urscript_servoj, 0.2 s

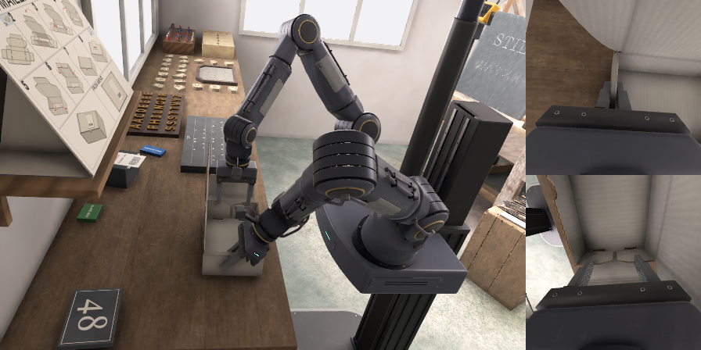R joints -14 43 6 106 -34 44 -44, 432 -80 928, 0 0 -100, 100 0 0, 76. L joints 16 50 27 130 42 -51 -56, 460 141 891, 62 -1 -79, -1 -100 1, 11. Torso joints 574. Base. Camera 523 842 1584, -15 -84 -52, -99 10 12
servoj([-0.2458, 0.7433, 0.0980, 1.8504, -0.5937, 0.7625, -0.7744]) # right
rq_move(80) # right
servoj([0.2867, 0.8684, 0.4682, 2.2769, 0.7294, -0.8850, -0.9757]) # left
rq_move(230) # left
set_torso([0.574])
set_base([0.000, 0.000, 0.0000])

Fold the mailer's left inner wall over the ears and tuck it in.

servoj([-0.2471, 0.7513, 0.0935, 1.8522, -0.5994, 0.7514, -0.7695]) # right
servoj([0.2871, 0.8911, 0.4573, 2.2661, 0.7215, -0.8964, -0.9687]) # left
rq_move(237) # left
set_base([0.000, 0.000, -0.0003])
